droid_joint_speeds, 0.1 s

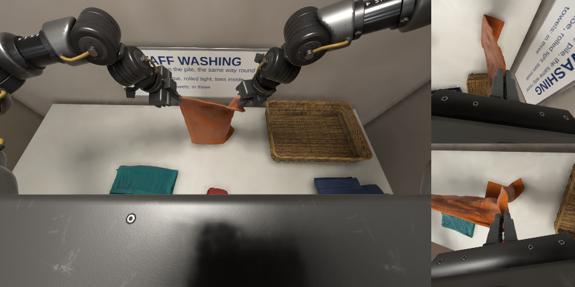R joints 108 23 -122 115 -43 -8 159, 519 -96 348, 23 30 -92, 34 -91 -22, 5. L joints 85 37 -84 118 -70 -17 74, 525 134 363, 32 -35 -88, 94 1 33, 3. Torso joints 942. Base. Head 0 63. Camera 113 1 818, 45 0 -89, 0 -100 0

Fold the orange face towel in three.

[-0.09, 0.01, -0.07, 0.18, 0.08, -0.07, 0.08, 0.97, -0.12, 0.06, -0.04, 0.19, 0.01, 0.02, 0.18, 1.00, -0.018, 0.000, 0.000, 0.00, 0.00, 0.00]
